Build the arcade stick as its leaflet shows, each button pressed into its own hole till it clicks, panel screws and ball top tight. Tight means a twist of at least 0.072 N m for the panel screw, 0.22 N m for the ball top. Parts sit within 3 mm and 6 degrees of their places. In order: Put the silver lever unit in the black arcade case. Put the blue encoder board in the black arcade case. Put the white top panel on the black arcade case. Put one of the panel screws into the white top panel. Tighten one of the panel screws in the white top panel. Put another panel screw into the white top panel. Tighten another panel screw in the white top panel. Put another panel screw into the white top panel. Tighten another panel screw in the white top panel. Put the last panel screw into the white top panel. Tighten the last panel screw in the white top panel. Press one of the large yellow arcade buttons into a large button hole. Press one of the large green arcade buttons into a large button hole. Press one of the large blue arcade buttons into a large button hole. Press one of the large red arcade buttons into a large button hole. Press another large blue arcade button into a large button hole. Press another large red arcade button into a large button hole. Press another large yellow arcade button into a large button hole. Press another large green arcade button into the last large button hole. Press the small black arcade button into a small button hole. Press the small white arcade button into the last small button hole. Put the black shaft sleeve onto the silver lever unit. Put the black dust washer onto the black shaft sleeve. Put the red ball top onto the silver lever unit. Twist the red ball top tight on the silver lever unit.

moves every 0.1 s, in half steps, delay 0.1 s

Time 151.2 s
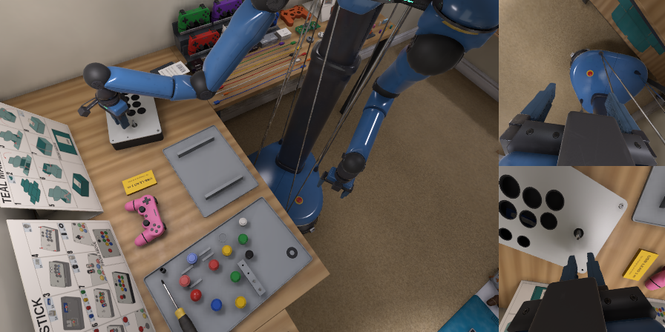C561 R404713398499600500585501447021e478678420 L609759362500600500411500545094e643676430

R548500389499456498500
R553500392500458500500
R558498396500458500500
R565498400499460498500
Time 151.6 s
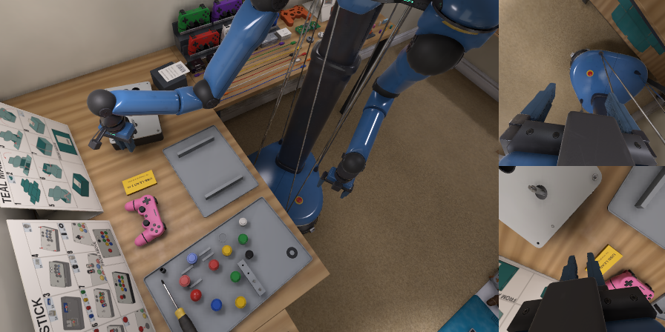C561 R415713373500600501598500478021e482678410 L609759362500600500411500545094e643676430

R571500404499462498500
R574500408497462500500
R578500410497460500500
R582500415500460500500
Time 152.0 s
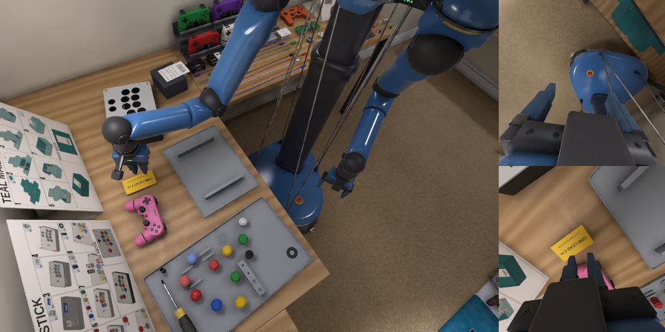C561 R430713352500600500600500509021e488678402 L609759362500600500411500545094e643676430

R586498419500462500500
R592498423499460498500
R596500427499460498500
R599500435500458500500
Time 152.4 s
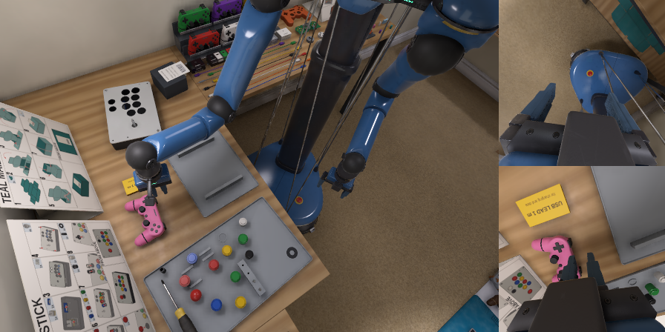C561 R449713334500600500592500539021e495678395 L609759362500600500411500545094e643676430

R604500441500456500500
R607500446499456498500
R608500451499454498500
R607498454499452498500
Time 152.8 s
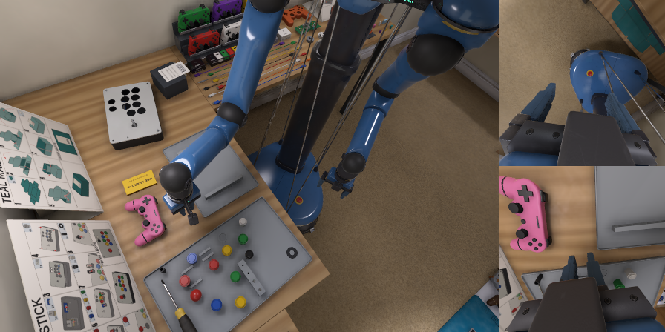C561 R472713320500600500575500567021e504678390 L609759362500600500411500545094e643676430

R606498452500450500500
R600500444500450500500
R587500439500454497500
R562498450500466497500
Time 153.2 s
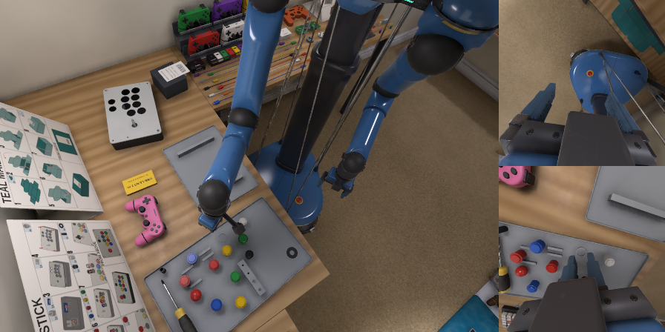C561 R496713309499600500544500590021e513676384 L609759362500600500411500545094e643676430

R538498468499478498500
R518500485
hold
R498500501500500500500
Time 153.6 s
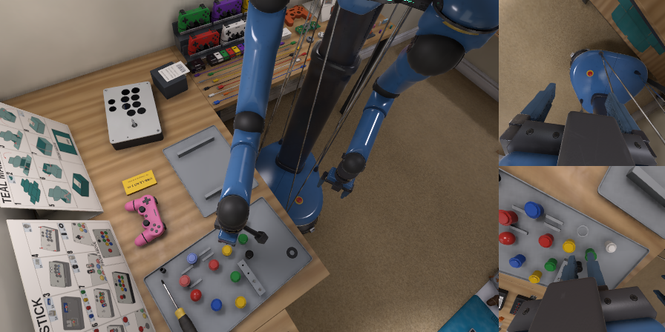C561 R506713301500600500527500596021e516673378 L609759362500600500411500545094e643676430

hold
hold
B504507500
B512520500
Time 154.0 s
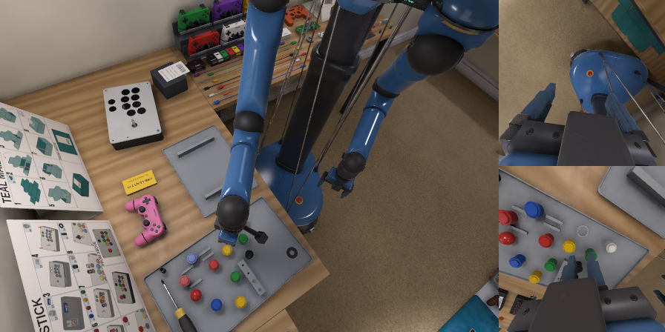C561 R506713301500600500527499596021e516673378 L609759362500600500411500545094e643676430

B519533500
B524542500
B527547500
B527546500
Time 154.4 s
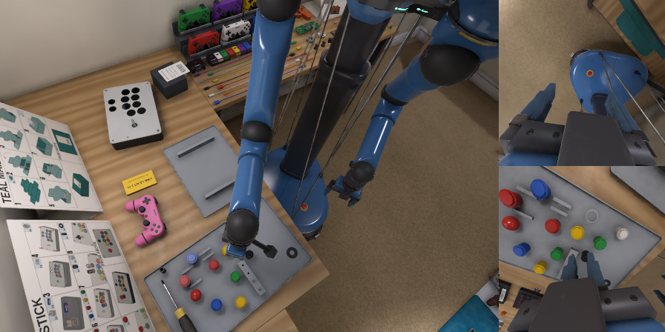C561 R513713289501600500527500596021e524673366 L617758350500600500411500545094e651676418

B523540500
B516529500
B509516500
hold
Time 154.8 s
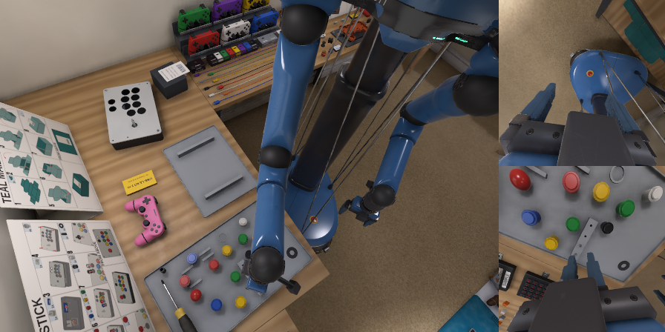C561 R525714271500600501527499596021e535673348 L628759332500600501411499545094e662676401

hold
hold
hold
hold
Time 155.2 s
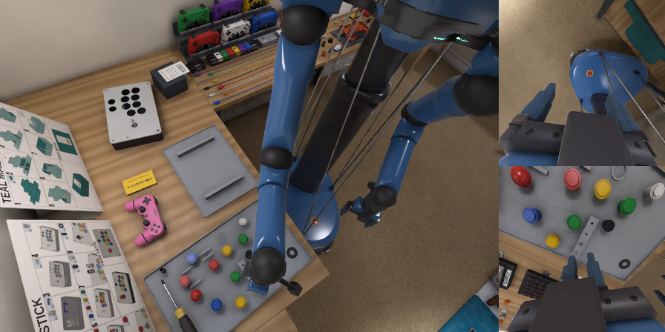C561 R525713271500600500527500596021e536673347 L628758332500600500411500545094e663676400

hold
hold
hold
hold
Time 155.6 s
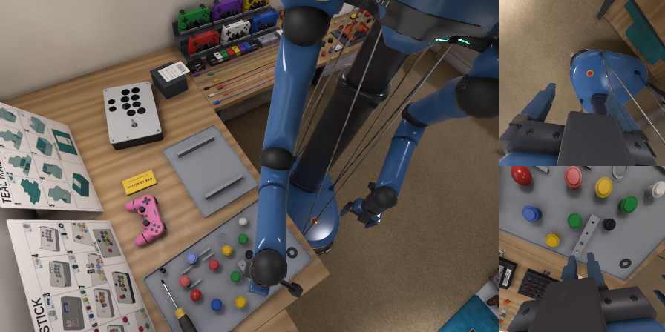C561 R526713270500600501527499596021e536673347 L629759331500600500411500545094e663676400

R500498500
R502506499
R500516500
R498532501
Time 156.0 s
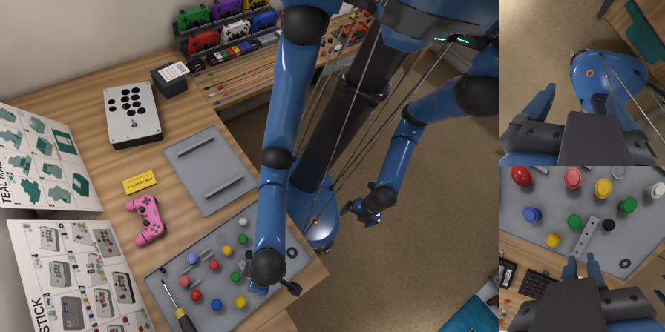C561 R525714270500600500527500596021e536673347 L629759332500600500411500545094e663676400

R498548501
R500548500498500501500
R500536500
R500522500
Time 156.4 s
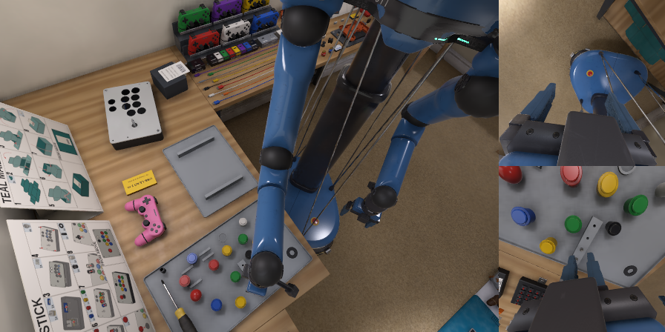C561 R525723270500600500527500596021e536674349 L629759332500600500411500545094e663676400

hold
hold
hold
R500516500500498500500
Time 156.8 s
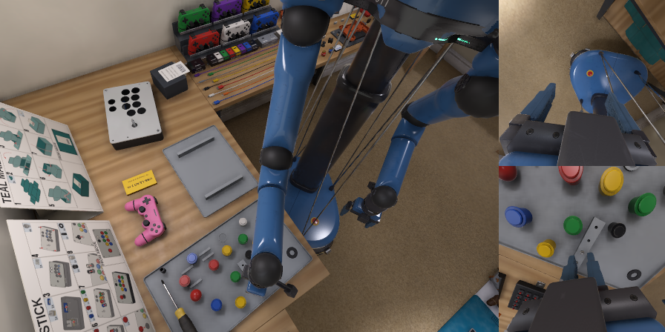C561 R525726270500600500527500596021e536674349 L629759332500600500411500545094e663676400

R500532500500494500500
R500536500
R500530500
R500518500
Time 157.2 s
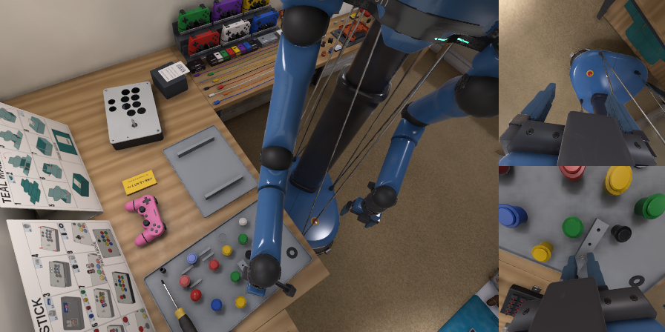C561 R525731270500600500524500597021e536674349 L629759332500600500411500545094e663676400

hold
hold
R501500502500498500479
hold
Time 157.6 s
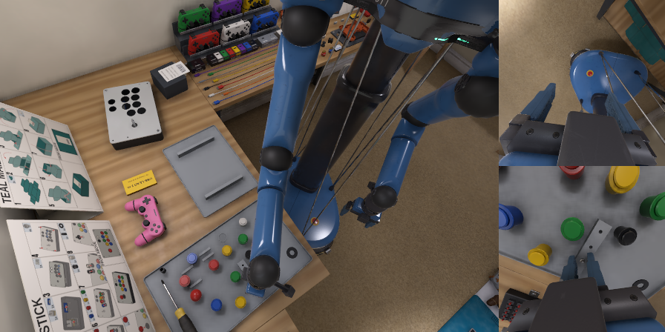C561 R525733270500600500525500597021e536674349 L629759332500600500411500545094e663676400

R500500500500500500500
hold
hold
hold
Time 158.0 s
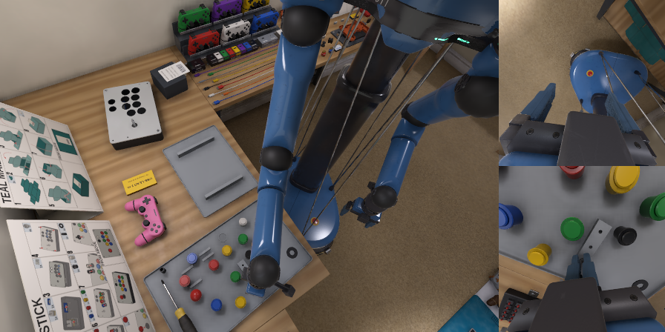C561 R525733270500600500524500597008e536674349 L629759332500600500411500545094e663676400

R500498500
R500490500
R500476500
R500458500
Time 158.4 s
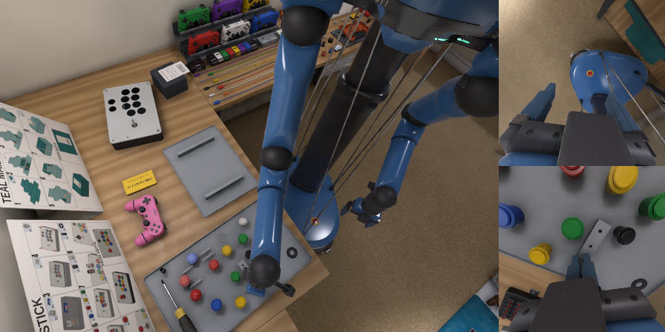C561 R525732270500600500524500597008e536674349 L629759332500600500411500545094e663676400

R500442500
R500428500
R500422500
R500438500
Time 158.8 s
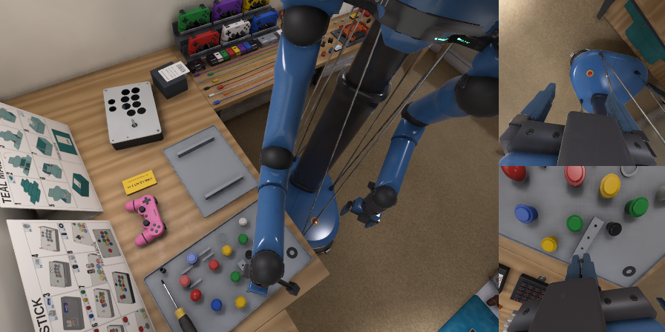C561 R525718270500600500524501597008e536674349 L629759332500600500411500545094e663676400

R500462500
R500484500
R500496500
hold
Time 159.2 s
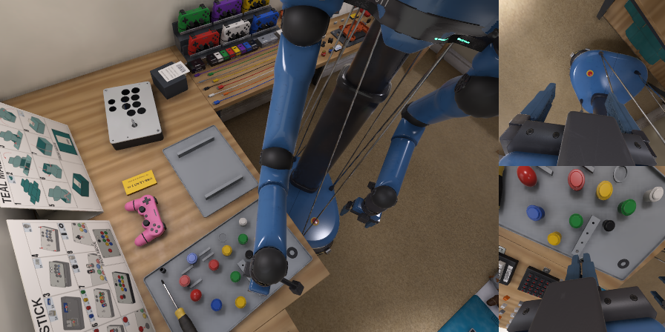C561 R525711270500600500524500597008e536672347 L629759332500600500411500545094e663676400

hold
R485500510500498500500
R464500520500494500500
R435500534500488500500
R411498546500482500500
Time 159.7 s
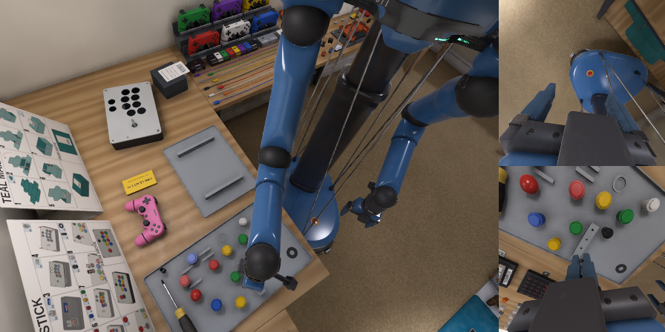C561 R520711273500600500521500598008e535673349 L629759332500600500411500545094e663676400

R395500549500482500500
R388500547500482500500
R388500547500482500500
R389500549501482502500
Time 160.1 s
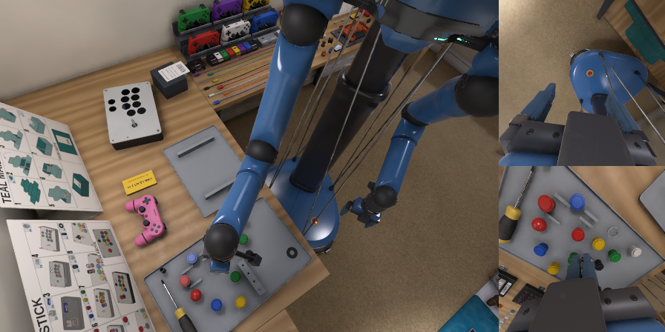C561 R496711284500600499507501600008e526676354 L629759332500600500411500545094e663676400

R393500554501482502500
R396498559501482502500
R398498565500482500500
R402500570500484500500
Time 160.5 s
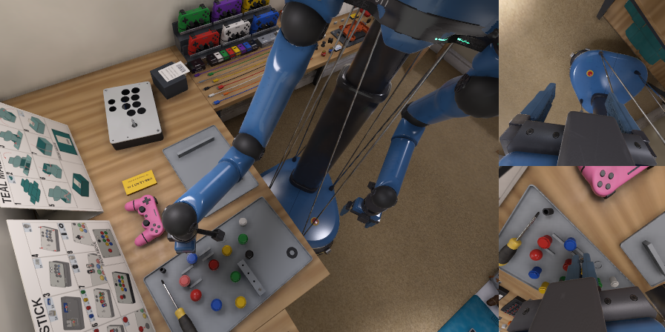C561 R473711296500600500493500600008e516676359 L629759332500600500411500545094e663676400

R407500576501484502500
R411500581501484502500
R415500585500484500500
R419498590500484500500
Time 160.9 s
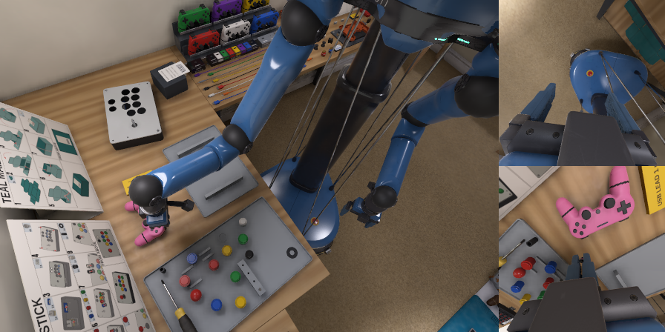C561 R452711313501600500480500598008e508676366 L629759332500600500411500545094e663676400

R423498594501484502500
R428500598501484502500
R435500600501482502500
R439498604501482502500
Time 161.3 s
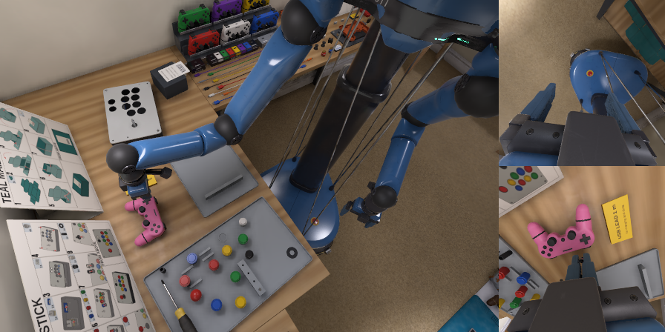C561 R435711335500600500468500595008e501676374 L629759332500600500411500545094e663676400

R444500607500482500500
R447500608500480500500
R443500606501480502500
R437498603501480502500
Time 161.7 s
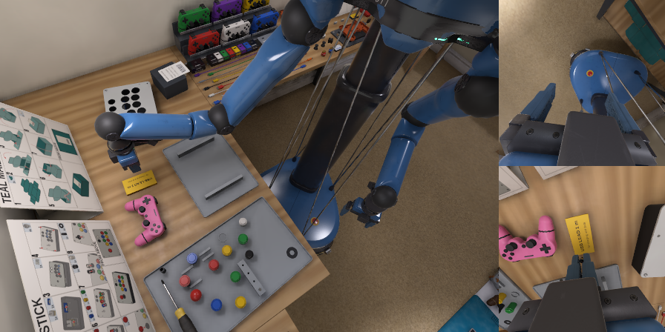C561 R423711358500600499454501589008e495675384 L629759332500600500411500545094e663676400

R428498595500480500500
R419500587500482500500
R412500582501482502500
R416504577501482502500
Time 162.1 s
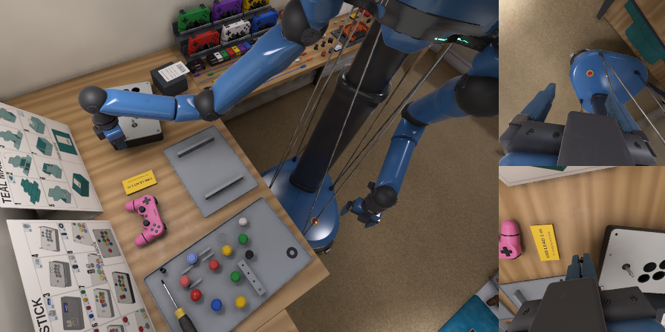C561 R406711379501600499442501581008e485669392 L629759332500600500411500545094e663676400

R434520558501486502500
R456538537501492502500
R479542518501496502500
R493536504
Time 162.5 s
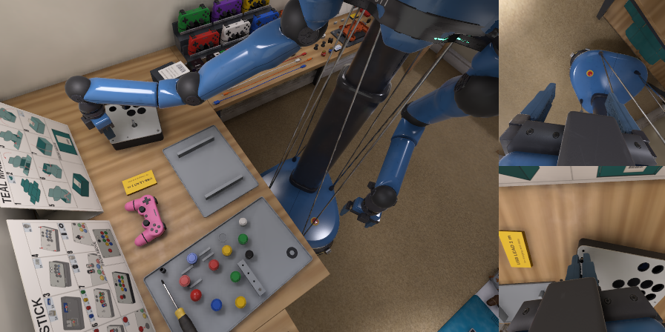C561 R393717391501600500434501575008e473658397 L629759332500600500411500545094e663676400

R499522498
hold
hold
hold
hold
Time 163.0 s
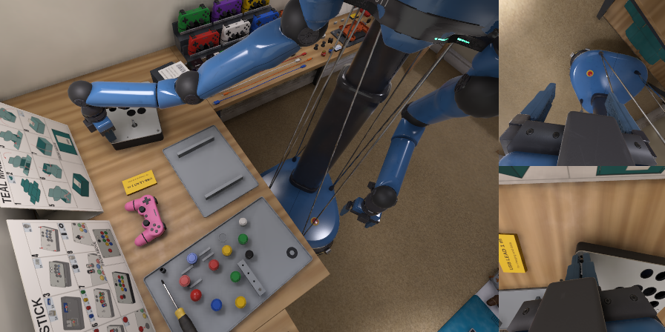C561 R393721391500600500434500575008e472657397 L629759332500600500411500545094e663676400

hold
R500500497
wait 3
R500500500498500501500
R501502502
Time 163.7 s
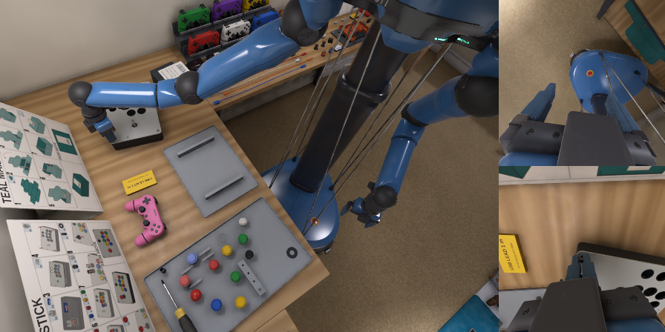C561 R393721390500600500434500575008e472657397 L629759332500600500411500545094e663676400

R501506502
R500508500
R500510500
R500510500
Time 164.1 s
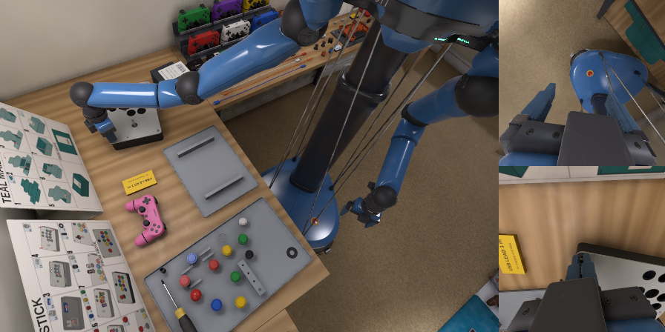C561 R393722391500600500434500575008e472657397 L629759332500600500411500545094e663676400

R500506500
hold
hold
R500502500500544500500
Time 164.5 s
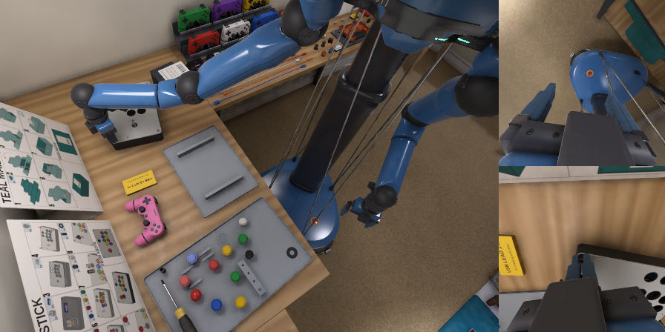C561 R393724391500600500434500575008e472657397 L629759332500600500411500545094e663676400

R500504500500586500500
R500504500500600500500
R500504500500604500500
R500502500500604500500
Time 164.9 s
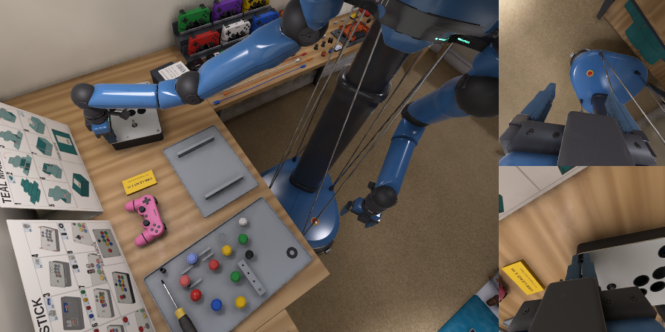C561 R393724391499600500479500598008e472657397 L629759332500600500411500545094e663676400

R500502500500604500500
R500502500500604500500
R500502500500604500500
R500502500500604500500
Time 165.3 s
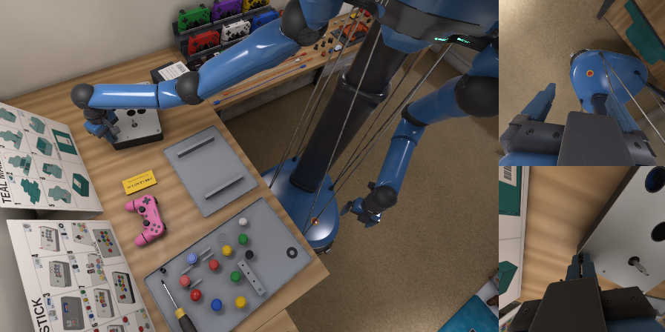C561 R393724391500600500555500584008e472657397 L629759332500600500411500545094e663676400

R500502500500602500500
R500502500500602500500
R500502500500604500500
R500502500500602500500
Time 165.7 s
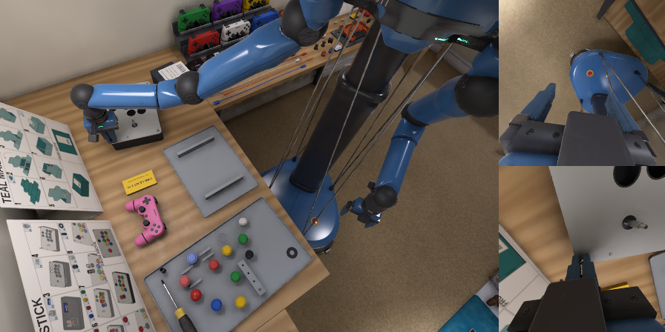C561 R393724391500600500598500520008e472657397 L629759332500600500411500545094e663676400

R500502500500602500500
R502502499500604500500
R502502499500602500500
R502502499500602500500
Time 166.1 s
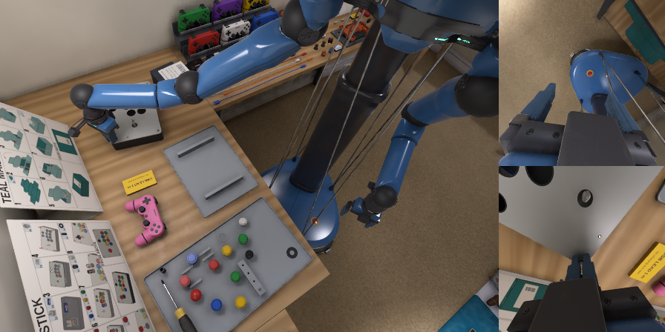C561 R393724391500600500583500445008e472656397 L629759332500600500411500545094e663676400

R502502499500596500510
R502502499500562500507
R502502499500528500500
hold
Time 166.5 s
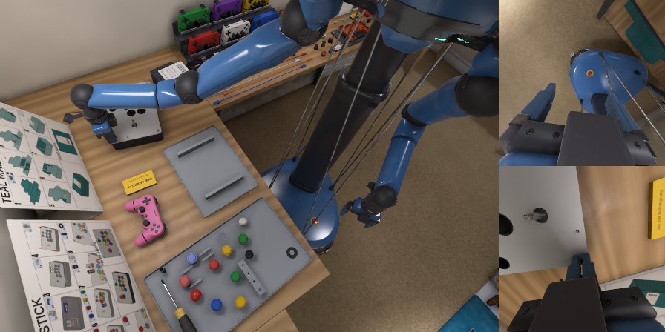C561 R393724391500600500533500406008e472656397 L629759332500600500411500545094e663676400

R500500500
hold
hold
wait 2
R500500500500484500500
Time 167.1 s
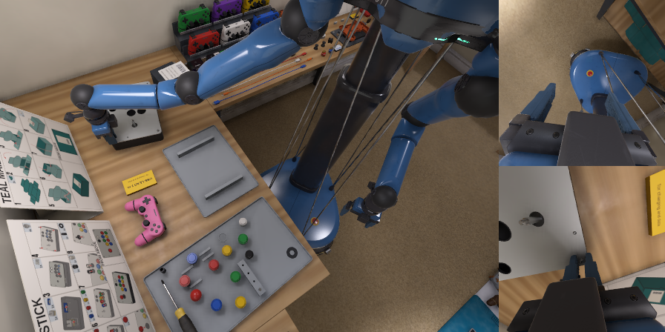C561 R393724390500600500529500404015e472657397 L629759332500600500411500545094e663676400

R500500500500464500500
R500500500500434500500
R500500500500408500500
R500500500500396500500
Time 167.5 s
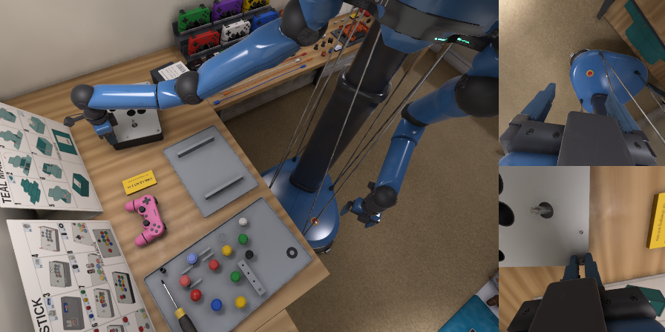C561 R393724390500600500555500417015e472657397 L629759332500600500411500545094e663676400

R500498500500394500500
R500498500500394500500
R500500500500394500500
R500500500500392500500
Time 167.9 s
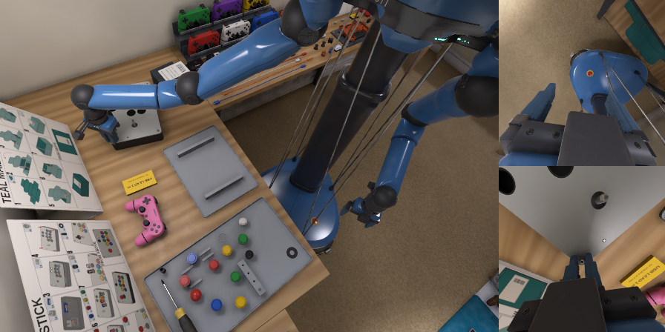C561 R393724390500600501598500481015e472657397 L629759332500600500411500545094e663676400

R500500500502392499500
R500500500502394499500
R500498500500394500500
R500498500500394500500
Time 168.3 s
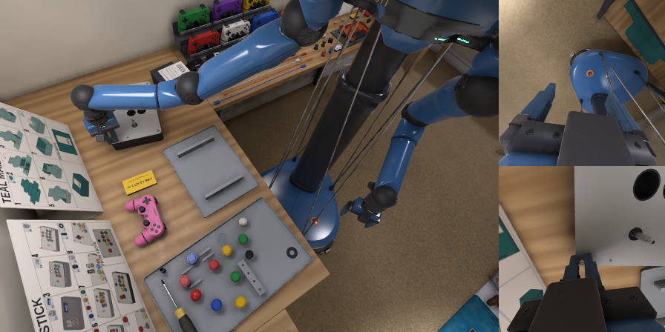C561 R393724390500600501581500559015e472657397 L629759332500600500411500545094e663676400

R501500502500394500500
R500500500500394500500
R500500500500392500500
R500498500500392500500
